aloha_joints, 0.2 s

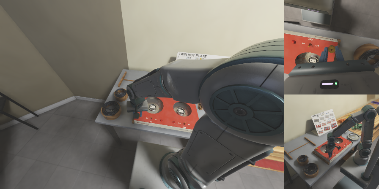R joints -39 3 8 132 -1 45 -148, 290 240 107, 0 0 -100, -26 97 0, 24. Torso joints 425. Base. Camera 1 164 634, 65 11 -75, 17 -99 0
[-0.680, 0.058, 0.132, 2.304, -0.011, 0.783, -2.583, 0.22, 0.425, 0.000, 0.000, 0.000]

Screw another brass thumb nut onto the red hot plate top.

[-0.675, 0.087, 0.128, 2.295, -0.017, 0.763, -2.586, 0.00, 0.425, 0.000, 0.000, 0.000]
